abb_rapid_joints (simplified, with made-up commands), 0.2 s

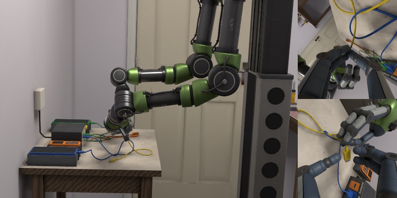R joints -5 -1 88 19 -98 -59, 443 -42 915, 11 80 -59, 48 47 74, 23, tips 0 -21 129, 12 19 131, -12 19 130. L joints -8 -4 84 46 -57 -154, 419 -16 916, -27 -86 -44, 85 1 -52, 0, tips 0 9 146, 12 -3 148, -12 -3 148. Torso joints 788. Base. Camera 393 1727 1347, -4 -98 -17, -100 3 3
T_ROB_R: MoveAbsJ [-5.2,-0.9,87.9,19.3,-98.2,-59.4], v10, fine, tool0;
T_ROB_R: g_MoveTo 23.0;
T_ROB_R: Set_thumb [0.0,-21.0,129.4];
T_ROB_R: Set_index [11.5,19.4,130.8];
T_ROB_R: Set_middle [-11.5,18.9,130.4];
T_ROB_L: MoveAbsJ [-7.8,-4.2,83.6,45.7,-56.8,-153.7], v10, fine, tool0;
T_ROB_L: g_MoveTo 0.0;
T_ROB_L: Set_thumb [0.0,8.8,146.4];
T_ROB_L: Set_index [11.5,-3.1,147.5];
T_ROB_L: Set_middle [-11.5,-3.3,147.6];
Set_torso [787.5];
Set_base [0.0,0.0,0.0];

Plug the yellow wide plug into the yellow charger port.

T_ROB_R: MoveAbsJ [-6.0,0.4,84.1,21.3,-96.2,-60.1], v80, fine, tool0;
T_ROB_R: Set_thumb [0.0,-20.2,129.5];
T_ROB_R: Set_index [11.5,18.6,130.6];
T_ROB_R: Set_middle [-11.5,18.6,130.9];
T_ROB_L: Set_thumb [0.0,1.9,143.9];
T_ROB_L: Set_index [11.5,2.6,145.0];
T_ROB_L: Set_middle [-11.5,2.6,145.0];
